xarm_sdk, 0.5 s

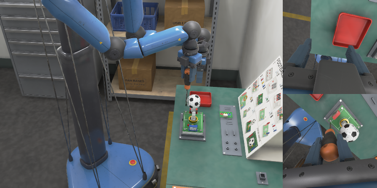R 417 209 240, -1 0 -100, 100 0 -1, 33. L 342 409 114, 0 0 -100, 59 -81 0, 82. Base. Camera 1123 -775 1045, -57 56 -60, 72 70 -3
right.set_servo_cartesian([417.1, 208.9, 240.0, -179.7, 0.3, 90.0])
right.set_gripper_position(301)
left.set_servo_cartesian([342.2, 408.6, 114.0, -179.8, -0.1, 36.2])
left.set_gripper_position(746)
base.move(0.0, 0.0, 0.0)

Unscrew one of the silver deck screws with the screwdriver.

right.set_servo_cartesian([417.1, 207.5, 217.4, -179.7, 0.3, 89.8])
right.set_gripper_position(0)
left.set_servo_cartesian([342.0, 408.5, 114.1, -179.8, -0.1, 36.2])
base.move(0.0, 0.1, 0.0)
